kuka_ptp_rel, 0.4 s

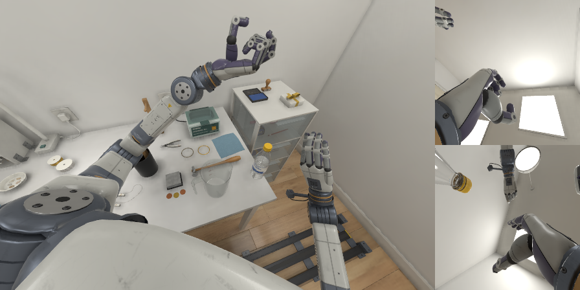R joints -4 13 -11 108 -11 43 -32, 519 -141 290, 88 -1 47, -34 68 65, 96, tips 15 -12 123, 21 106 124, 4 106 125, -13 107 122, -28 104 102. L joints 42 40 -26 122 -75 10 -14, 529 103 570, 35 -26 90, -22 91 35, 27, tips 16 -17 106, 16 -76 107, 6 -44 74, -10 -40 66, -21 -39 59. Torso joints 675. Base. Camera 122 31 633, 60 25 -76, 39 -92 0

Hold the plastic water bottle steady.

R: PTP_REL {A1 -9.73, A2 1.60, A3 -1.58, A4 15.39, A5 15.83, A6 -27.39, A7 19.60}
L: PTP_REL {A1 0.90, A2 -8.93, A3 2.28, A4 -5.13, A5 2.32, A6 23.87, A7 -44.49}
L: GRIP(27.5)
